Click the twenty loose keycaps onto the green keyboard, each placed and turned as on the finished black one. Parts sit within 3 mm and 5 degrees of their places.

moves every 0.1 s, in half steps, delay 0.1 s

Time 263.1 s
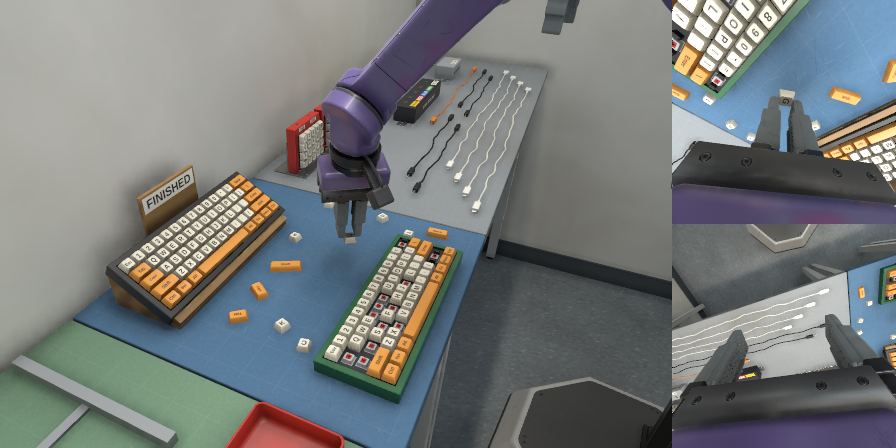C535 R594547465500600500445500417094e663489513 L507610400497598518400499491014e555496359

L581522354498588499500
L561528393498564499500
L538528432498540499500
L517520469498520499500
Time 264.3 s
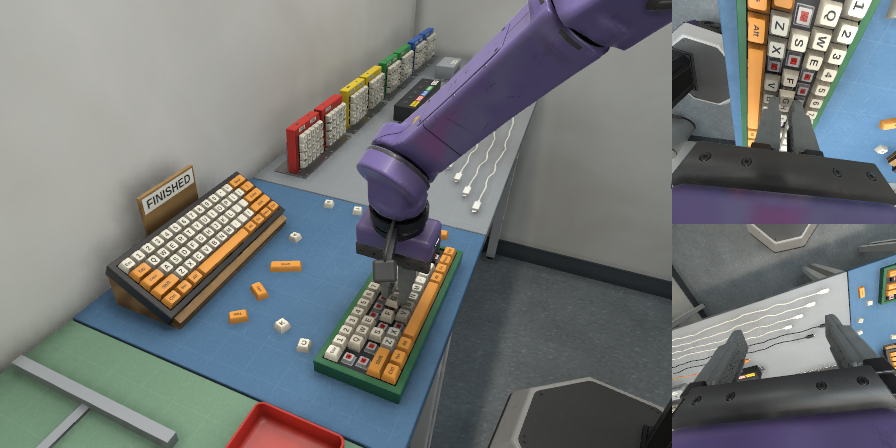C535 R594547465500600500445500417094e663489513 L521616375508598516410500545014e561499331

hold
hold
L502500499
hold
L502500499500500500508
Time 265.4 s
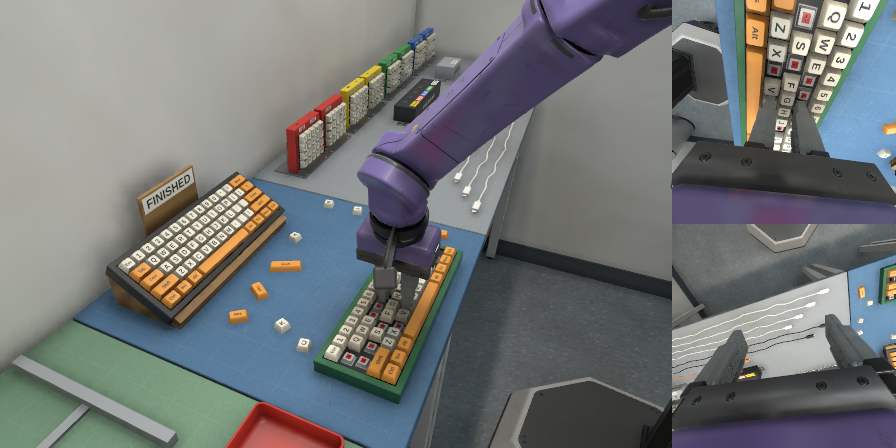C535 R594547465500600500445500417094e663489513 L521618374507598516410500545022e560500331

L490490503488500509500e500476533
L480490503483500515500e497472550
L474498505483500515500
L478506504489500511500
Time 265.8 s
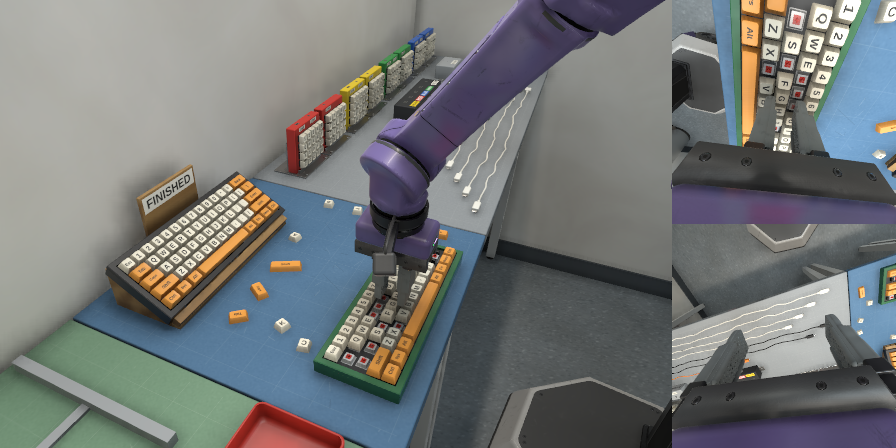C535 R594547465500600500445500417094e663489513 L519616375502600508411498545022e560497336

L488510501
L496518499
L499522498
L502522499
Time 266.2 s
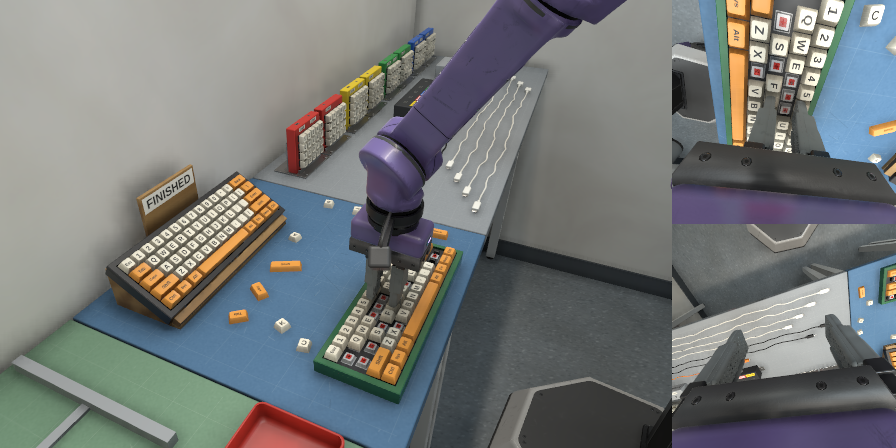C535 R595547465500600500445500417094e663489513 L517618375498600505411496545022e559496342

hold
hold
hold
hold
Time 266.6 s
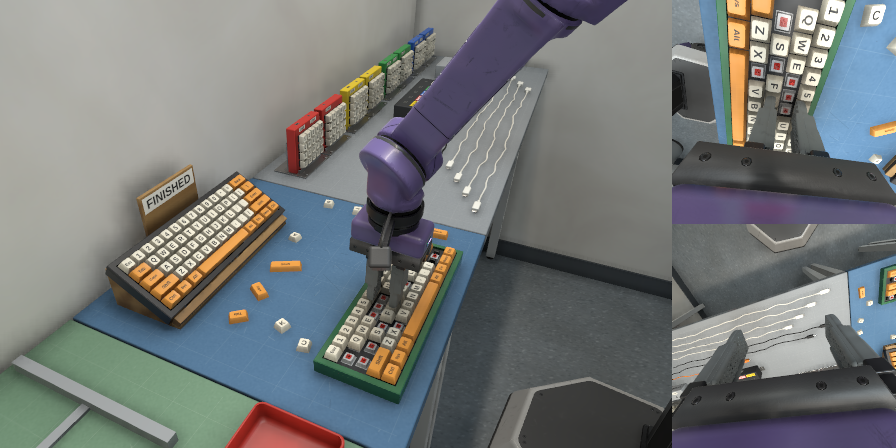C535 R595547465499600500445500417094e663489513 L517618375498600504411496545022e558496342

L498494501500498500500
L488470503502492499500
L454452514504472499500
L414446527508448498500
L368462541511420495500
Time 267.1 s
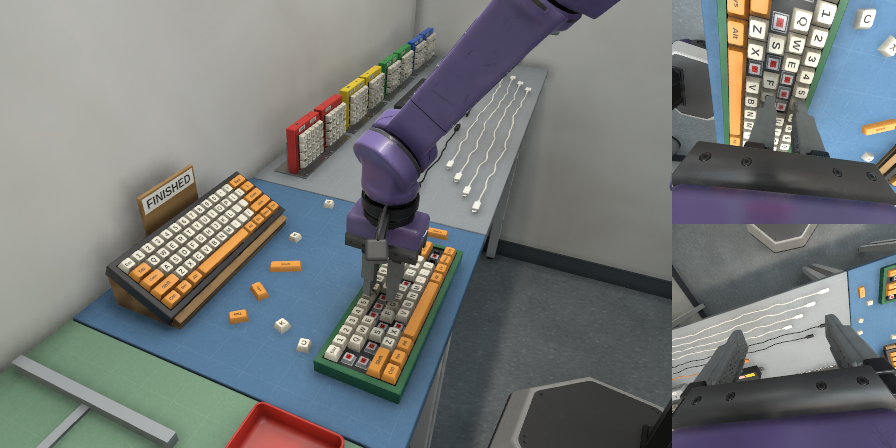C535 R594547465500600500445500417094e663489513 L514614376499600505408497540022e560495342

L335482550515402494500
L319506552517392495500
L327526550516396500500
L369554537513420503500
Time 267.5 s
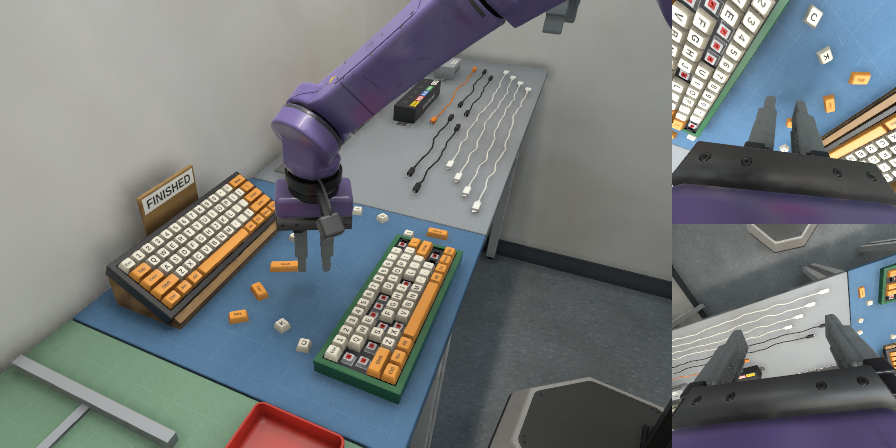C535 R594547465500600500445500417094e663489513 L488609384498599511401499486022e550504351

L417572524509450504500
L463570510505476503500
L486552502
L496528499
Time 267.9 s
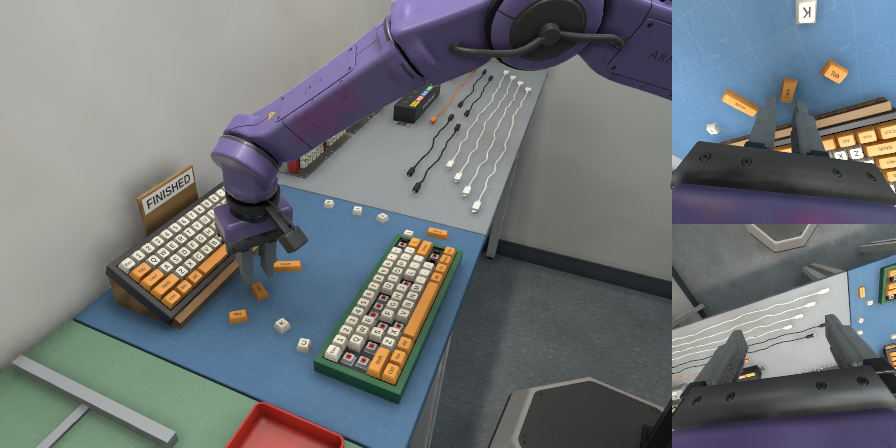C535 R594547465500600500445500417094e663489513 L470619389493599515413501451022e542520361

hold
hold
hold
hold
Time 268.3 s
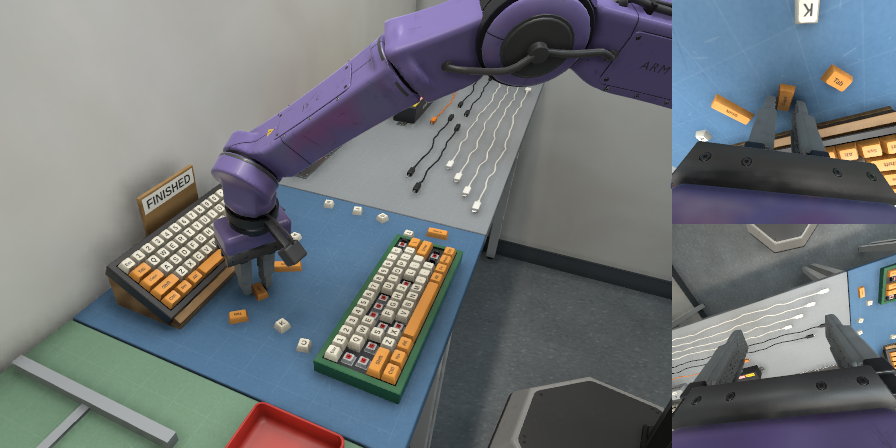C535 R594547465500600500445500417094e663489513 L469624389492598515414501449022e541523361

L502500499500500500489
hold
hold
L500500500
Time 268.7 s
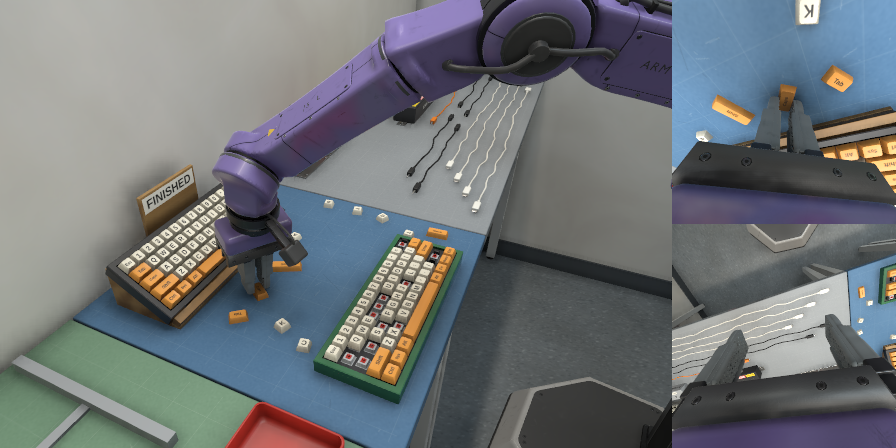C535 R594547465500600500445500417094e663489513 L469624389492598515414500449014e541523361

L500498500
L500494500
L501486498500496500500
L509472487500482500500
L520460474500462500500
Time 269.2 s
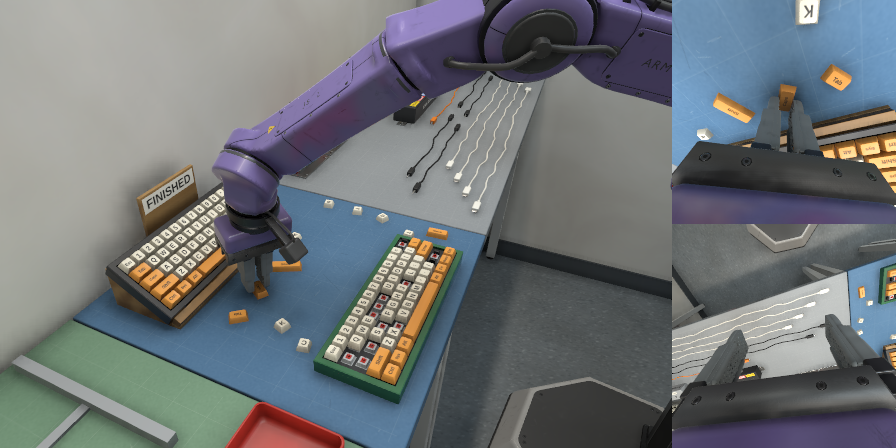C535 R594547465500600500445500417094e663489513 L469622388491598515415500448014e541522361

L537452453500430500500
L555454434500402500500
L569466416499378498500
L577480407499368498500
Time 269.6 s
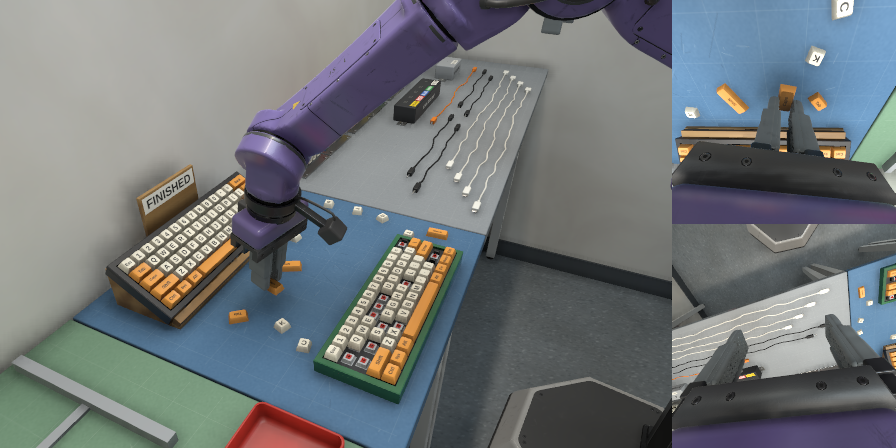C535 R594547465500600500445500417094e663489513 L476614380485598510446500416014e546509360

L580492402499362498500
L583498401499362498500
L587500400499362498500
L589502406499366498500
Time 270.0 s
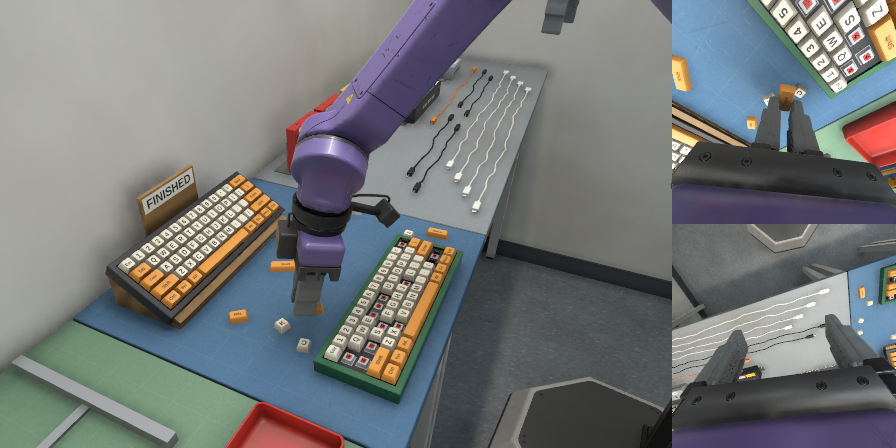C535 R594547465500600500445500417094e663489513 L491613363483598496527501404014e555496368

L581504416498378499500
L569508432498398499500
L548512456499432498500
L529512476499462498500
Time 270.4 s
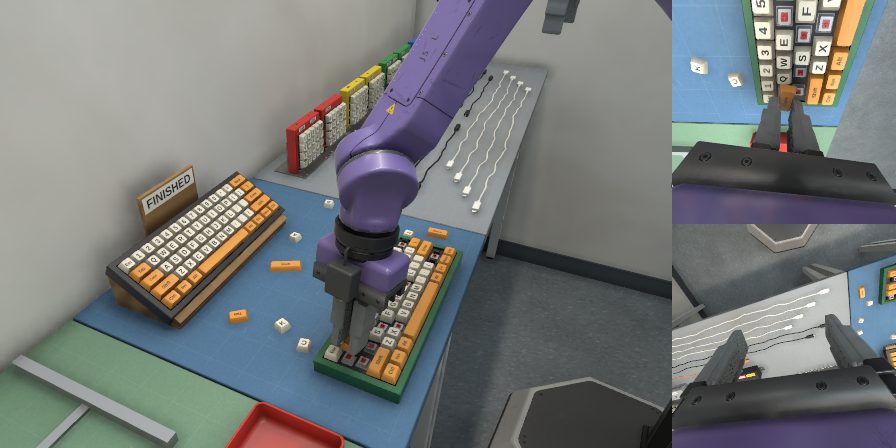C535 R594547465500600500445500417094e663489513 L505613348490598486584501446014e558494377

L512510491500484500500
L503504497
L500500500500498500500
hold
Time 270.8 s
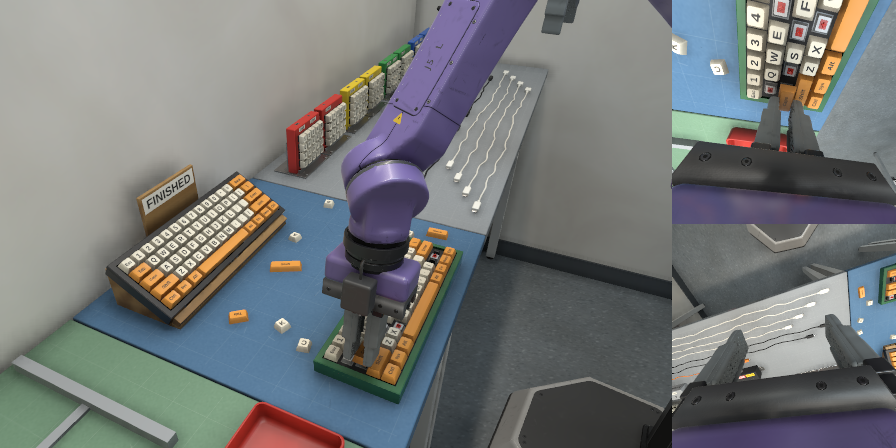C535 R594547465500600500445500417094e663489513 L507615346492598484590500456014e558494378

hold
L500512500
L500522500
L500522500
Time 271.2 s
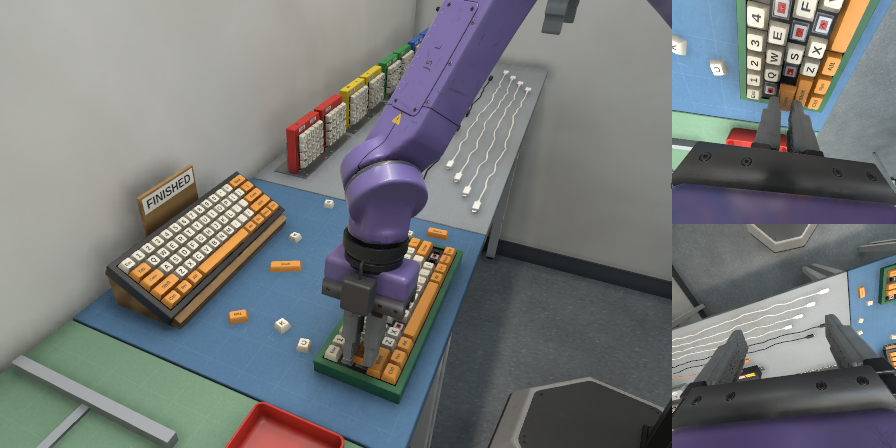C535 R594547465500600500445500417094e663489513 L507616346492598484590500456014e558495378

hold
hold
L500500500
hold
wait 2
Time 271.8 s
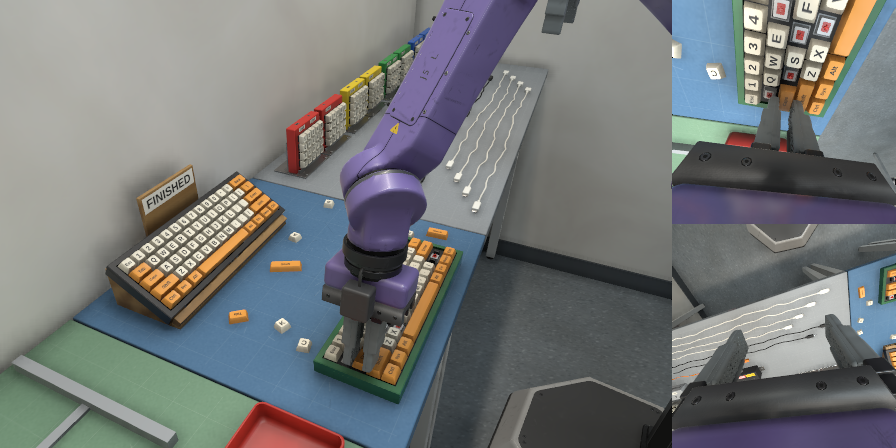C535 R594547465500600500445500417094e663489513 L507617346493599484590500456014e556496378

L500500500500500500510
L500500500500500500508
hold
hold
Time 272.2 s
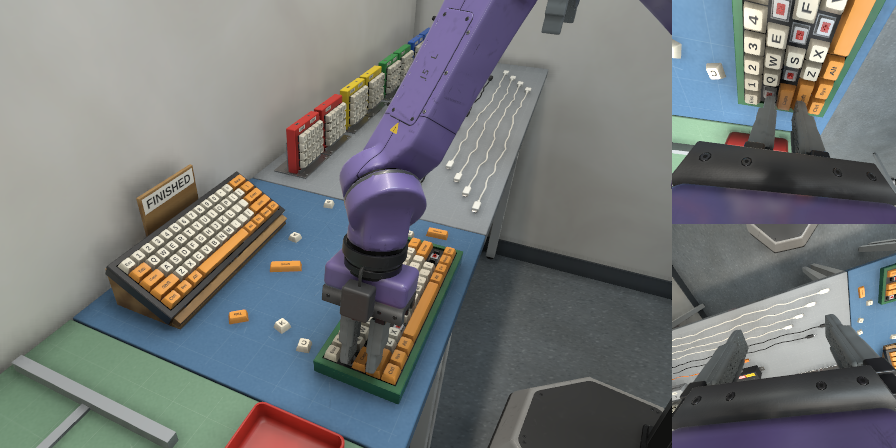C535 R594547465500600500445500417094e663489513 L507617346493599484590500456022e556496378

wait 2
L499496502510500497500
L496492507519500495500
L490492517527500493500
L486500524528500495500
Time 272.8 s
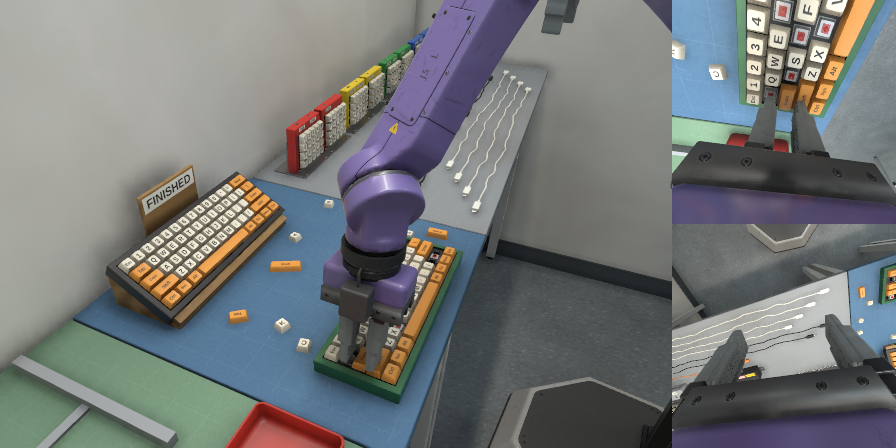C535 R594547465500600500445500417094e663489513 L507617347494599489590501456022e556495374

L487506522
L493512514
L500518506502500499500
L501522502
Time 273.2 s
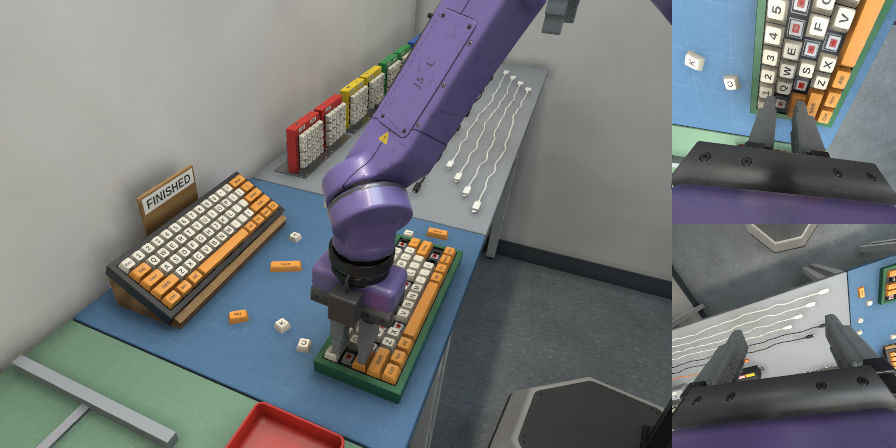C535 R594547465500600500445500417094e663489513 L505617350496600501590504456022e555496367

L502522499
L500522500
hold
hold
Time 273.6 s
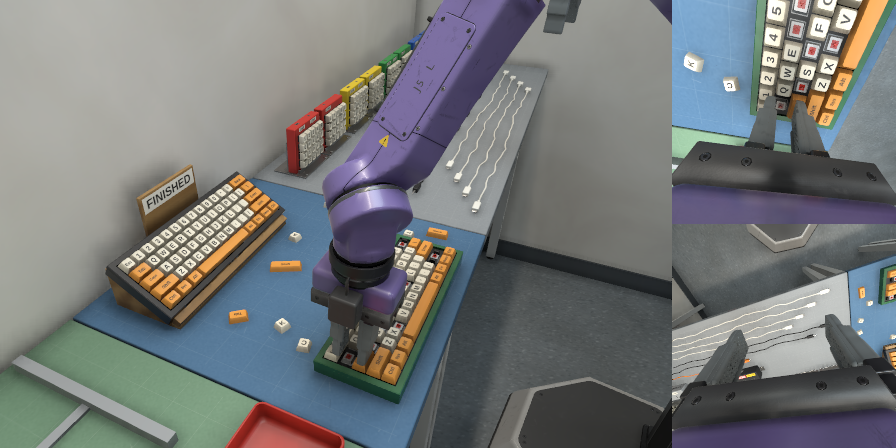C535 R595547465499600500445500417094e663489513 L505618350496600501590504456022e554496366

L499494502
L491470506500504500500
L461450525495514503500
L429446546487528506500
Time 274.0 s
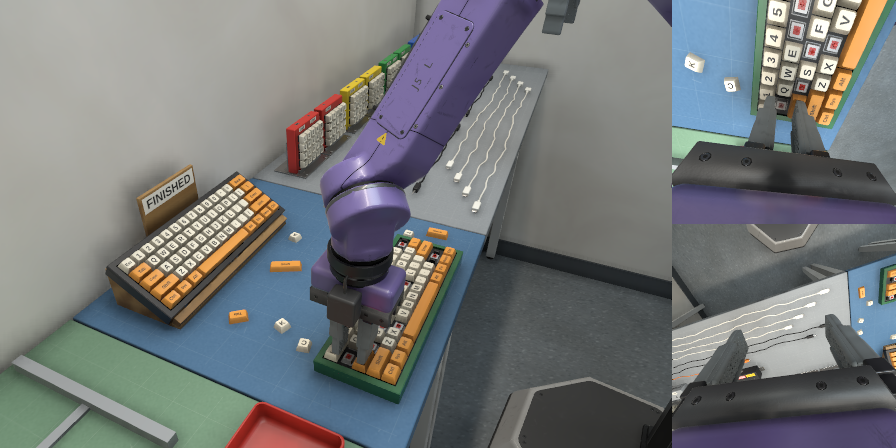C535 R594547465500600500445500417094e663489513 L504617351497600501590503456022e555496367

L396470569480540510500
L380506577476546511500
L396550567482538509500
L427576544487526507500
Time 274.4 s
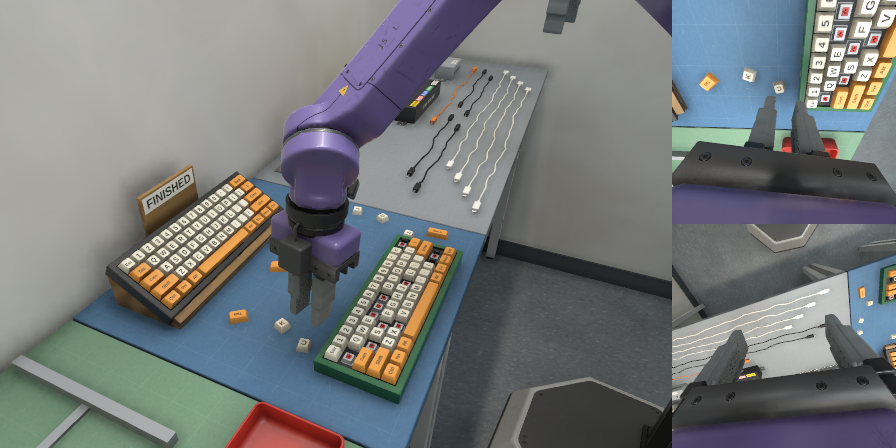C535 R595547465499600500445500417094e663489513 L489610361492599492578502438022e554500377

L466574519
L487552506499506502500
L500524500
hold
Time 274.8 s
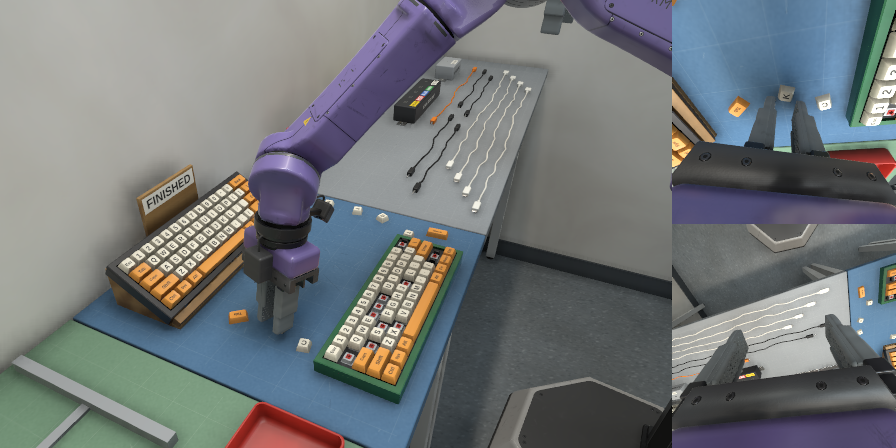C535 R594547465500600500445500417094e663489513 L479622366488599488570500429022e548512382

hold
L500502500
hold
hold
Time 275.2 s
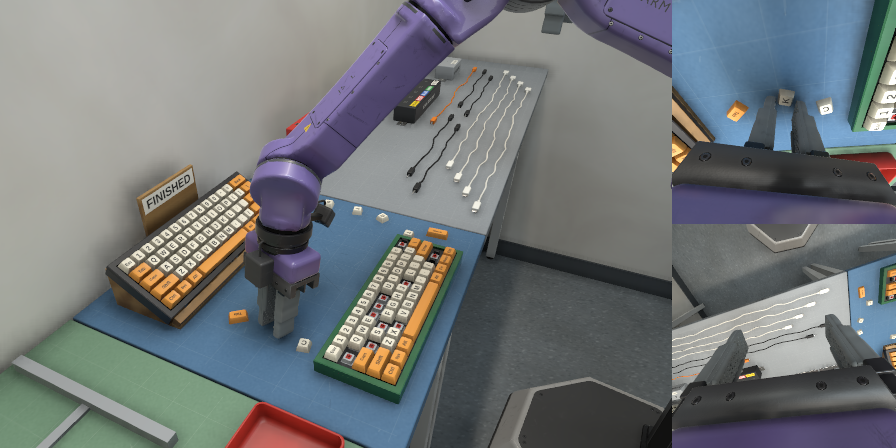C535 R594547465500600500445500417094e663489513 L479624367488599488570500428022e547513382

hold
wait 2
L500500500500500500489
hold
hold
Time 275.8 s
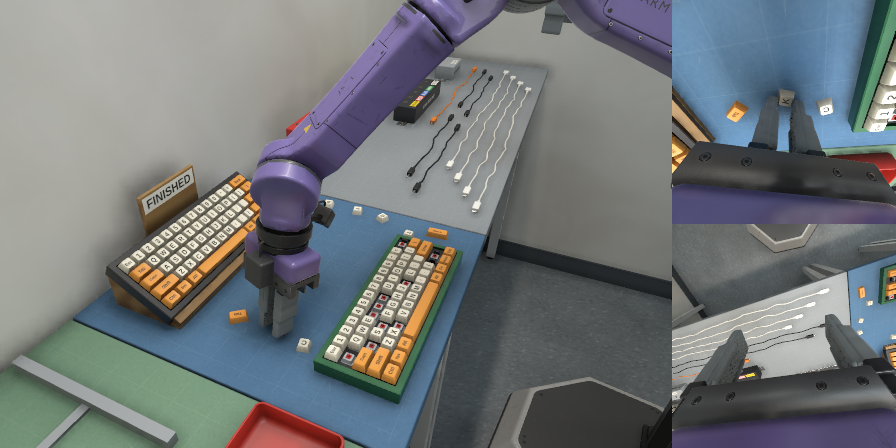C535 R594547465500600500445500417094e663489513 L479624367488599488570500428014e547513382

hold
L502492499
L504478501500498500500
L525456508500494500500
L561434521500486500500
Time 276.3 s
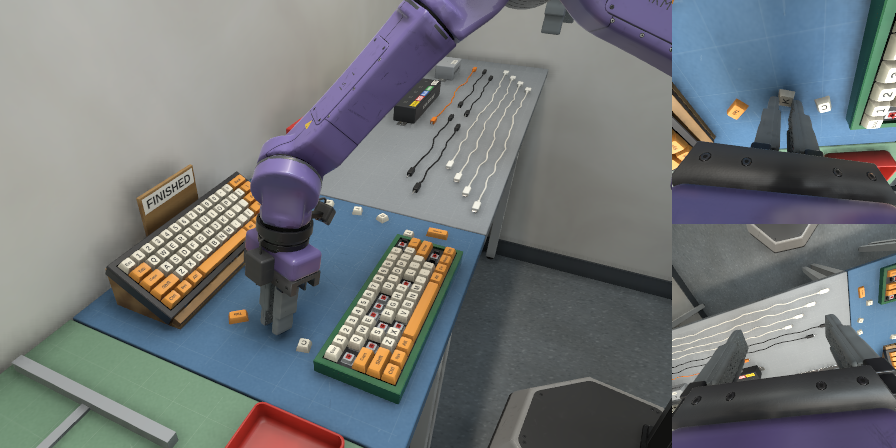C535 R594547465500600500445500417094e663489513 L479622367488599488570500429014e548512382

L609432537500478500500
L648446550498470501500
L670474556498466499500
L674500557499464498500
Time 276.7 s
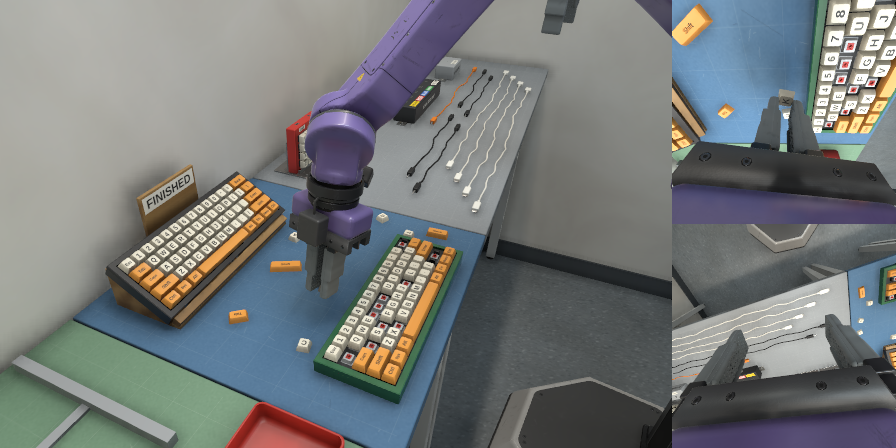C535 R594547465500600500445500417094e663489513 L499611373488598486579501439014e559498389

L649520547501468498500
L606528534501476498500
L561524519499486498500
hold
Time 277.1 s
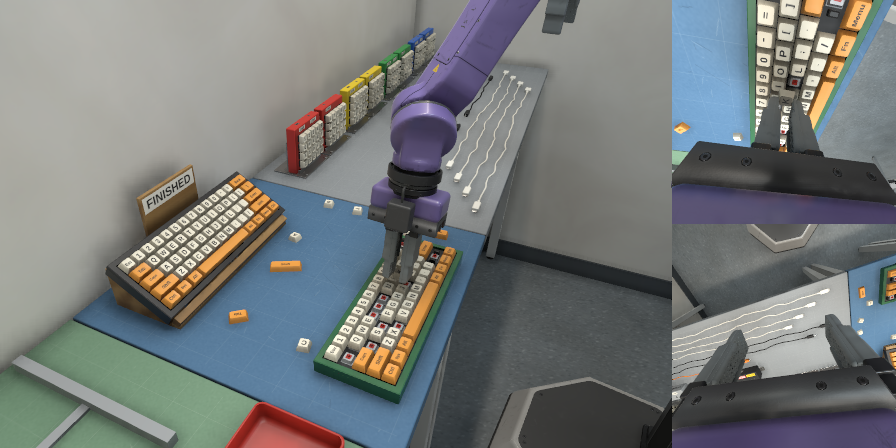C535 R595547465500600500445500417094e663489513 L521613381491598485588501453014e574491399

L509506502
hold
hold
hold
L500512500
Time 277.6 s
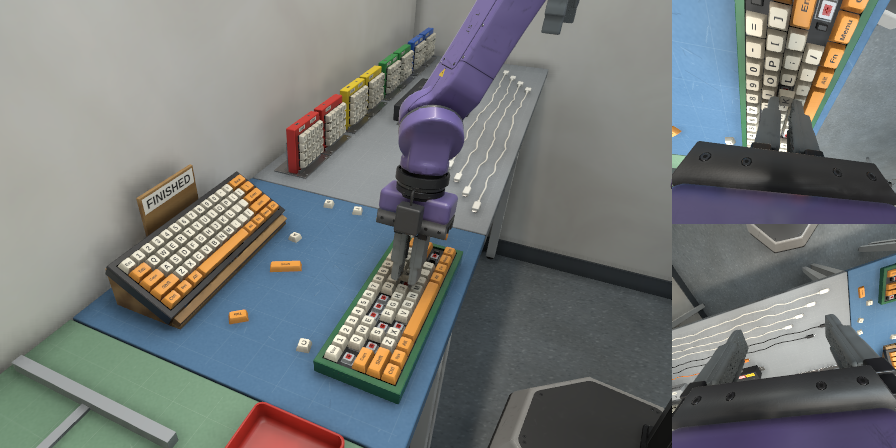C535 R594547465500600500445500417094e663489513 L525615382492598484590500455014e575491401

L498520501
L498520501
hold
L500500500
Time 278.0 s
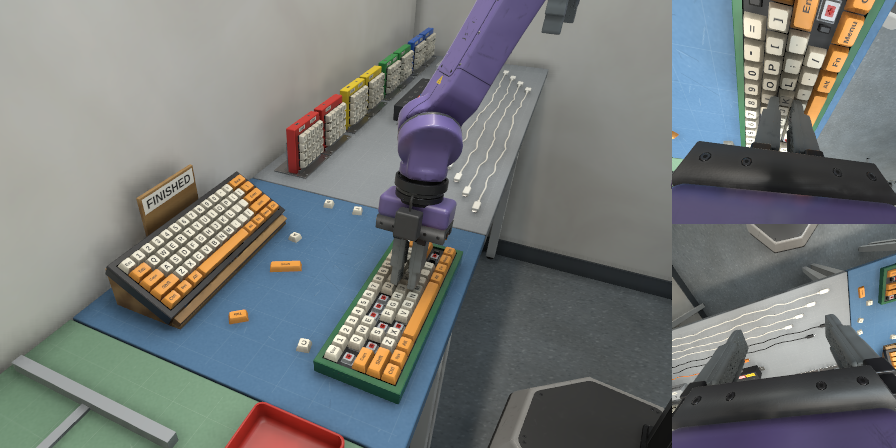C535 R594547465500600500445500417094e663489513 L525617382492598484590500455014e573492401

hold
L500500500
hold
hold
L500500500500500500510
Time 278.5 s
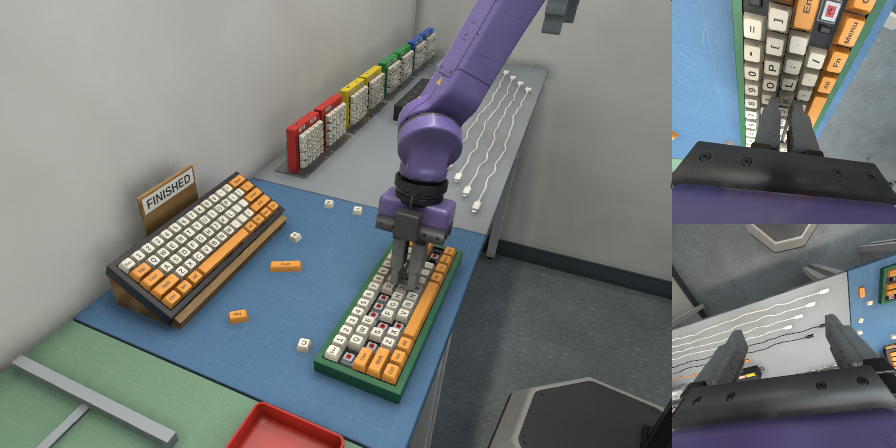C535 R594547465500600500445500417094e663489513 L525617382492598484590500455014e573492401

L500500500500500500508
hold
hold
hold
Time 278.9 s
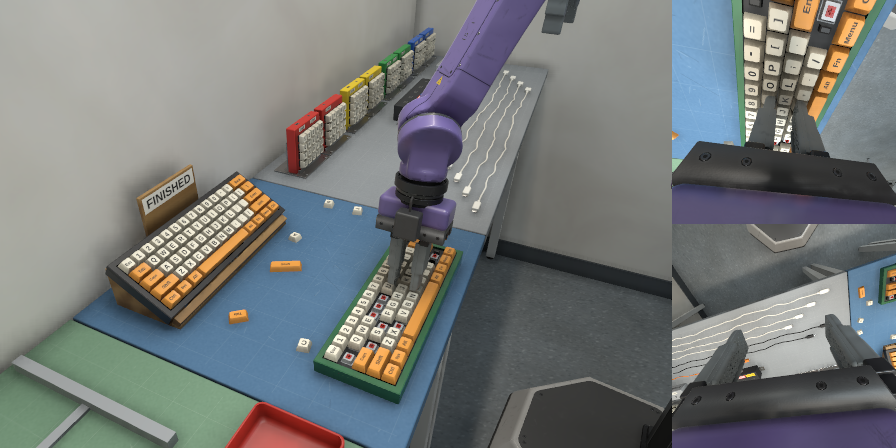C535 R594547465500600500445500417094e663489513 L525617382492598484589500455022e573492401

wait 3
L499494502508500498500
L495490505515500496500
L487492512523500494500
L480500518524500496500
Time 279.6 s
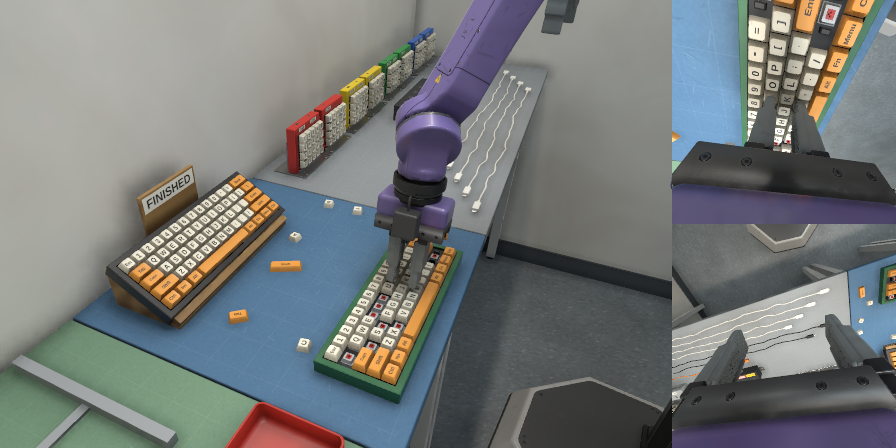C535 R594547465500600500445500417094e663489513 L524616383493599488590501455022e572491397

L483506515518500497500
L490510511
L499518504
L501522502
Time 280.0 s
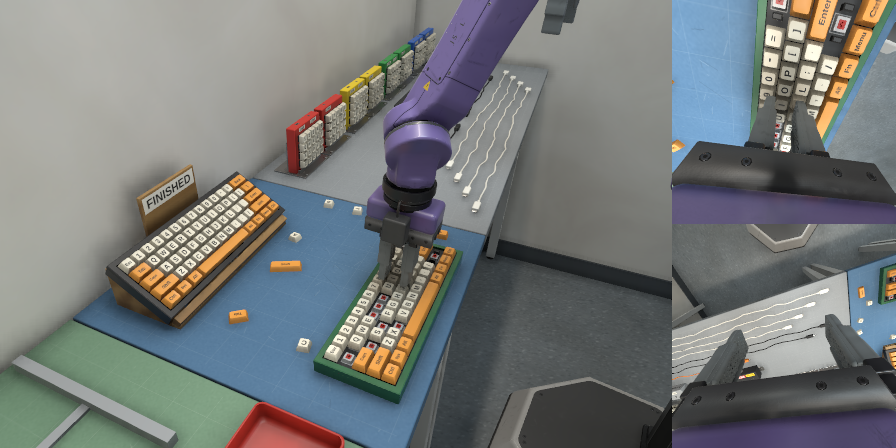C535 R594547465500600500445500417094e663489513 L522617385495600499590504456022e567490389

L502522499
L500520500
hold
hold
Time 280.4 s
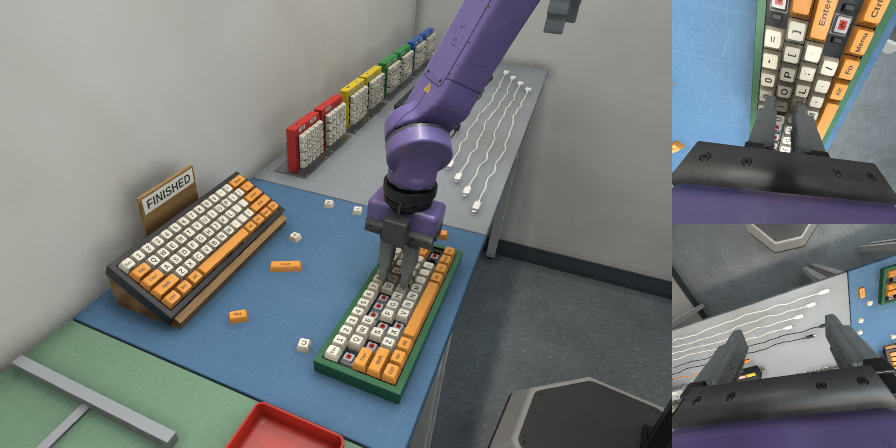C535 R595547465499600500445500417094e663489513 L522618385495600499589504455022e566491389

L500498500
L495478497500504500500
L480472487498520501500
L459474471495542503500
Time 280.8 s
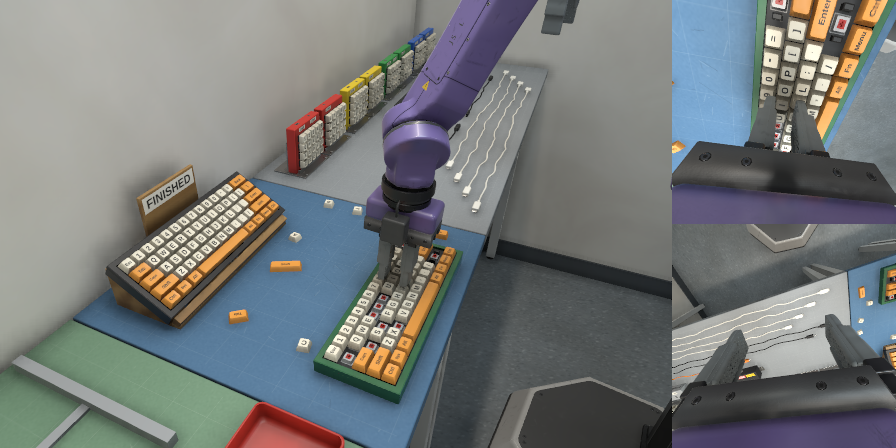C535 R594547465500600500445500417094e663489513 L521616385496600499589504454022e567490389

L431486450493574504500
L403494432489602507500
L381498420490624509500
L378502414490630511500
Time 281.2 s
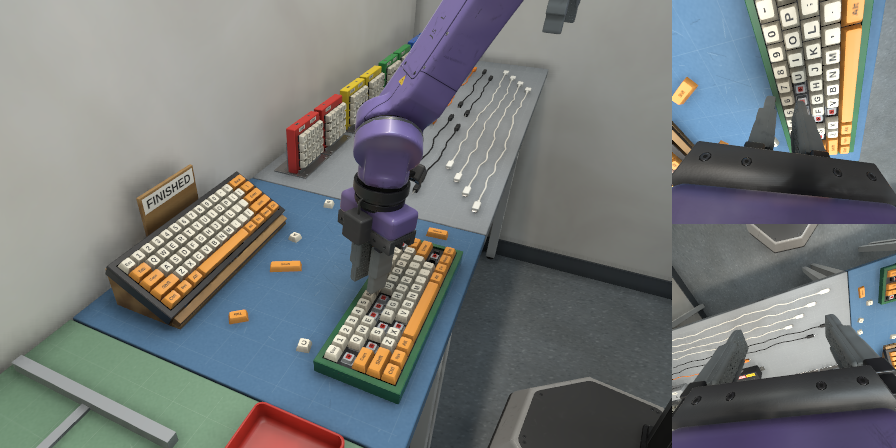C535 R595547465499600500445500417094e663489513 L511613378493600498565503424022e563490381

L388506420493622512500
L408516433495604514500
L438534454497572511500
L464550474498542507500
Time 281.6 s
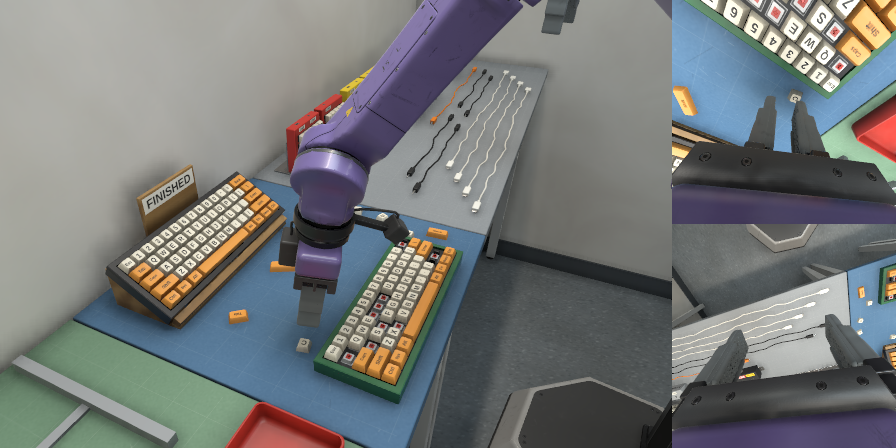C535 R594547465500600500445500417094e663489513 L489615362485599503489501401022e554497360

L485550490499518504500
L493536498
hold
L502506501
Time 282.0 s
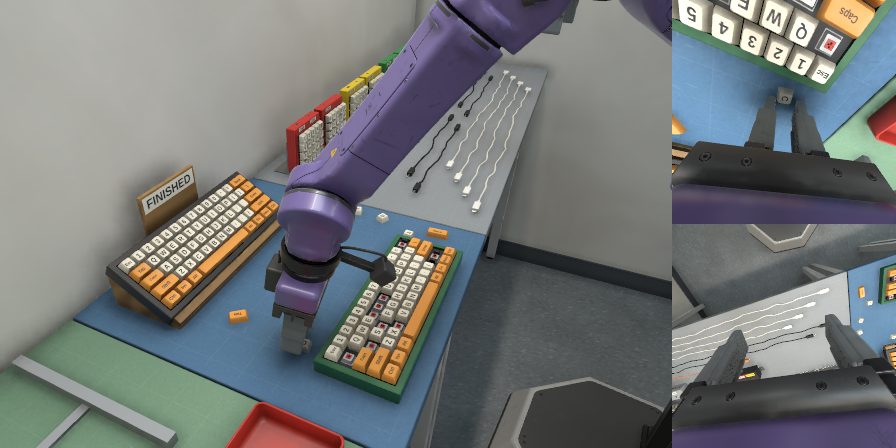C535 R594547465500600500445500417094e663489513 L486623360483599504477500403022e549504354

L502500501500500500500
hold
hold
L498500501500500500489
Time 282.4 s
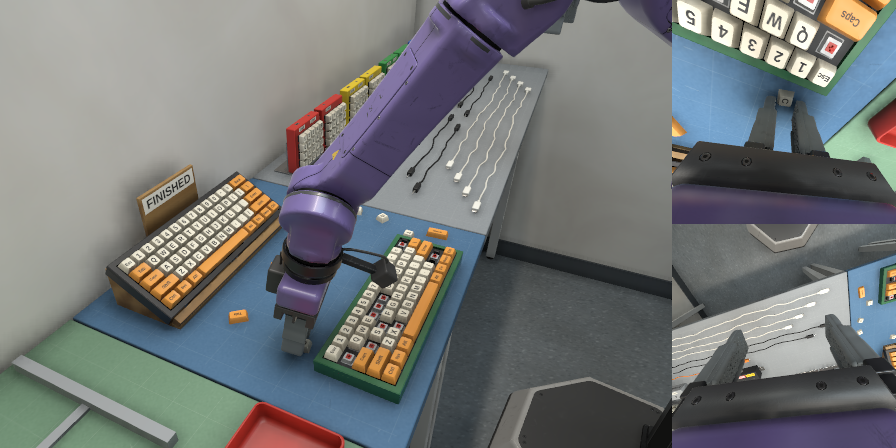C535 R594547465500600500445500417094e663489513 L486624360483599504477500403022e549505354

hold
hold
hold
L502498499
L504486501500506500500
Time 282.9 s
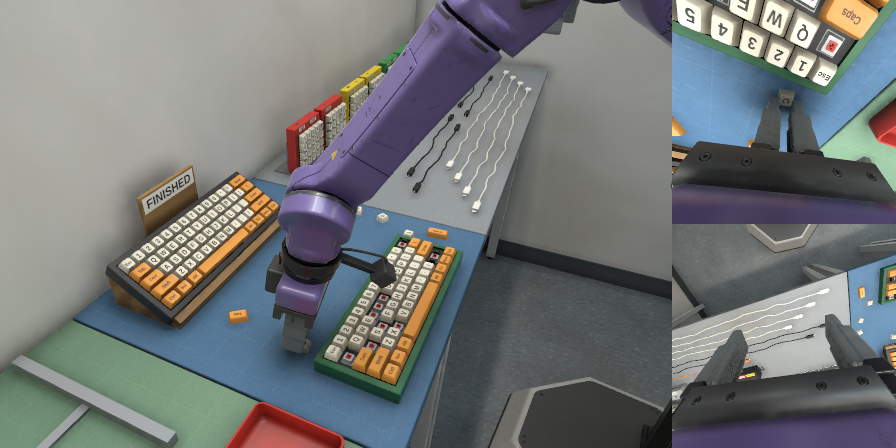C535 R594547465500600500445500417094e663489513 L486624360483599504477500403014e549505354

L509472502500514500500
L524450506500538500500
L542438512500562500500
L562444517500592500500
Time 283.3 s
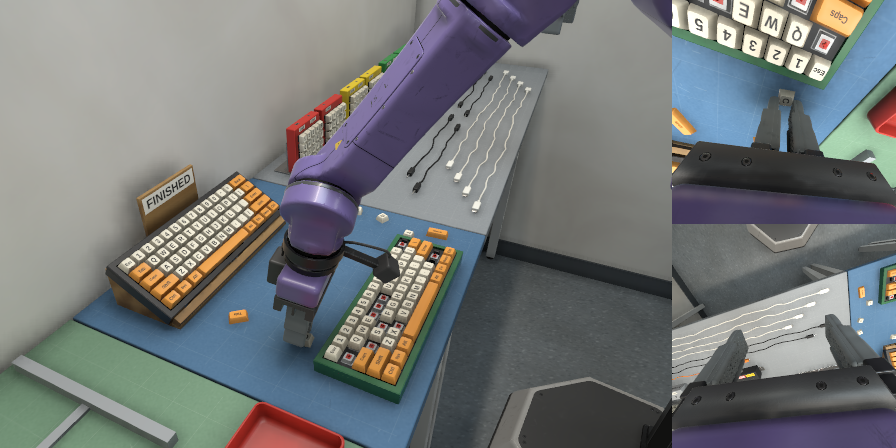C535 R594547465500600500445500417094e663489513 L488620361484599506468500405014e551502352

L577462517500612500500
L585484517500624500500
L589498516499628498500
L590508513499628498500
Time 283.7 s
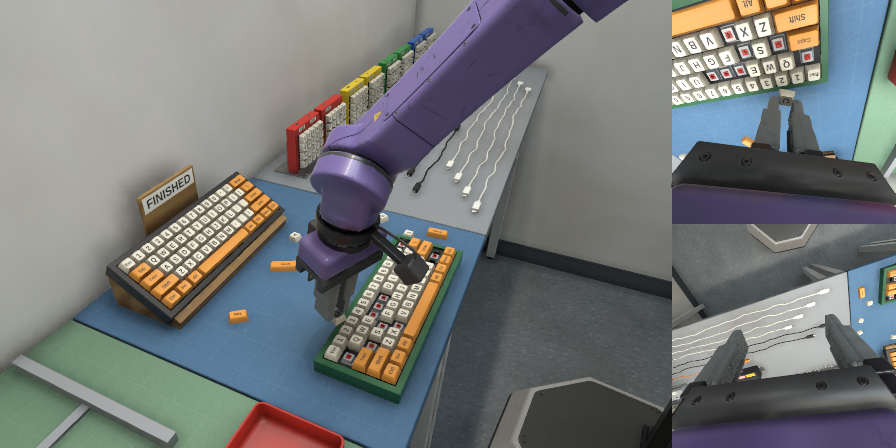C535 R595547465500600500445500417094e663489513 L500611363490598514418500442014e560496338

L590512511499626498500e522514449
L579514508500612500500e511502480
L566514505500594500500e504490507
L544510503500562500500e501490510
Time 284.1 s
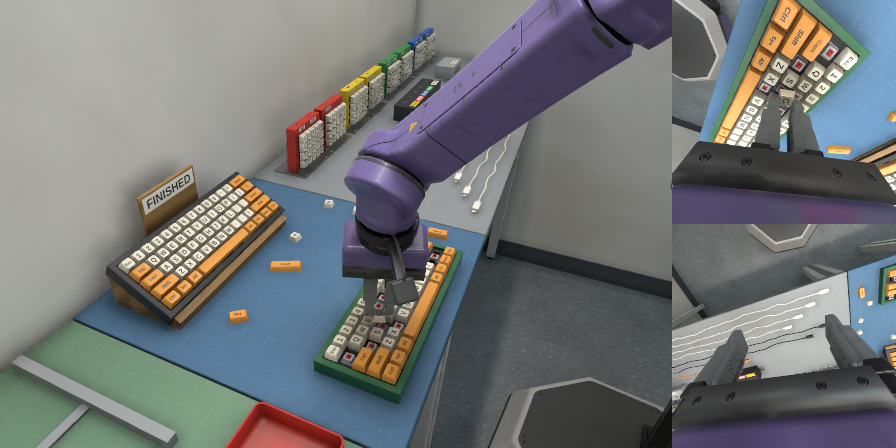C535 R594547465500600500445500417094e663489513 L516613366503598517401500516014e565498328

L527508501500536500500
L510504499500516500500
L504502499
hold
